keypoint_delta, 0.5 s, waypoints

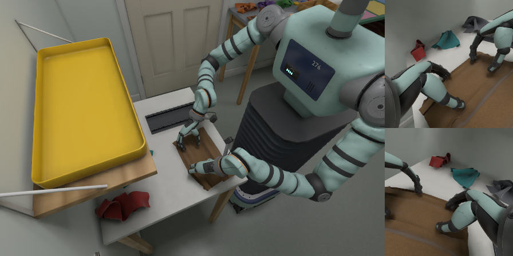R 13 679 414, 22 89 -39, -95 11 -29, 44, tips 13 12 105, 18 67 106, 4 70 105. L 55 679 323, -3 90 44, 97 -8 24, 65, tips 13 0 105, 17 -77 105, 3 -78 105. Base. Camera 709, 2 80 59, 100 -3 0

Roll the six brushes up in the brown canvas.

R483490488472515520510507526t500510500i500490500m500489500 L489490497465515467535507480t500482500i500518500m500519500
